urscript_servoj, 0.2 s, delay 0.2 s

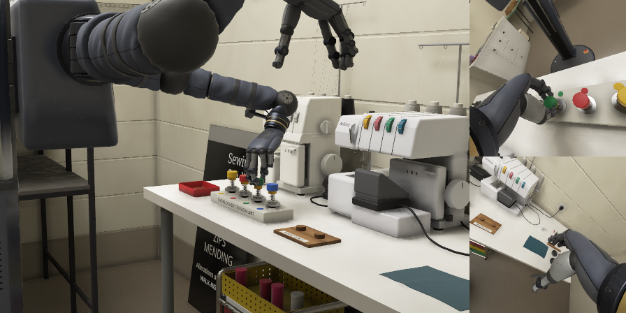R joints 89 91 -49 129 92 -92 39, 380 -362 1138, 0 0 -100, 100 0 0, 96, tips 15 -12 123, 21 106 124, 4 106 125, -13 107 122, -28 104 102. L joints 80 21 -95 45 119 -99 -128, 566 179 832, 0 -1 -100, 87 49 -1, 22, tips 15 -27 124, 24 -65 125, 6 -64 125, -10 -43 56, -22 -42 51. Torso joints 656. Base. Camera -169 -1252 1134, 42 90 -15, 91 -42 1
servoj([1.5543, 1.5846, -0.8505, 2.2566, 1.6135, -1.6122, 0.6759]) # right
rq_move(0) # right
set_thumb([0.015, -0.012, 0.123]) # right
set_index([0.021, 0.106, 0.124]) # right
set_middle([0.004, 0.106, 0.125]) # right
set_ring([-0.013, 0.107, 0.122]) # right
set_little([-0.028, 0.104, 0.102]) # right
servoj([1.3879, 0.3661, -1.6599, 0.7775, 2.0830, -1.7330, -2.2297]) # left
rq_move(197) # left
set_thumb([0.015, -0.027, 0.124]) # left
set_index([0.024, -0.065, 0.125]) # left
set_middle([0.006, -0.064, 0.125]) # left
set_ring([-0.010, -0.043, 0.056]) # left
set_little([-0.022, -0.042, 0.051]) # left
set_torso([0.656])
set_base([0.000, 0.000, 0.0000])

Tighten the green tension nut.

servoj([1.5541, 1.5859, -0.8508, 2.2578, 1.6140, -1.6106, 0.6765]) # right
servoj([1.4248, 0.2166, -1.7757, 0.6856, 1.9182, -1.9049, -2.7279]) # left
rq_move(237) # left
set_thumb([0.015, -0.041, 0.121]) # left
set_index([0.023, -0.057, 0.123]) # left
set_middle([0.006, -0.060, 0.124]) # left
set_base([0.000, 0.000, -0.0006])
